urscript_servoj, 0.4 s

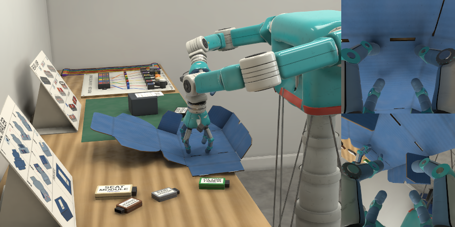R joints 49 67 -49 121 -78 52 58, 396 -145 940, 5 71 -70, -100 8 0, 57, tips 0 -36 123, 35 0 123, 0 34 123, -35 0 123. L joints 77 42 -83 95 -94 66 112, 463 112 827, 1 -18 -98, 72 68 -11, 66, tips 0 40 123, 43 0 123, 0 -40 123, -39 0 124. Torso joints 417. Base. Camera 713 1724 1372, -10 -96 -26, -99 12 -4
servoj([0.8595, 1.1768, -0.8539, 2.1134, -1.3654, 0.9117, 1.0065]) # right
rq_move(140) # right
set_thumb([0.000, -0.036, 0.123]) # right
set_index([0.035, 0.000, 0.123]) # right
set_middle([0.000, 0.034, 0.123]) # right
set_ring([-0.035, 0.000, 0.123]) # right
servoj([1.3493, 0.7392, -1.4525, 1.6619, -1.6339, 1.1505, 1.9469]) # left
rq_move(122) # left
set_thumb([0.000, 0.040, 0.123]) # left
set_index([0.043, 0.000, 0.123]) # left
set_middle([0.000, -0.040, 0.123]) # left
set_ring([-0.039, 0.000, 0.124]) # left
set_torso([0.417])
set_base([0.000, 0.000, 0.0000])

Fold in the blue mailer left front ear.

servoj([1.2298, 0.9446, -1.0770, 2.1572, -1.6610, 1.2644, 2.0215]) # right
rq_move(133) # right
set_thumb([0.000, -0.037, 0.123]) # right
set_index([0.036, 0.000, 0.123]) # right
set_middle([0.000, 0.036, 0.123]) # right
set_ring([-0.037, 0.000, 0.123]) # right
servoj([1.3320, 0.7703, -1.4407, 1.6852, -1.6261, 1.1280, 1.9326]) # left
set_thumb([0.000, 0.039, 0.123]) # left
set_index([0.040, 0.000, 0.123]) # left
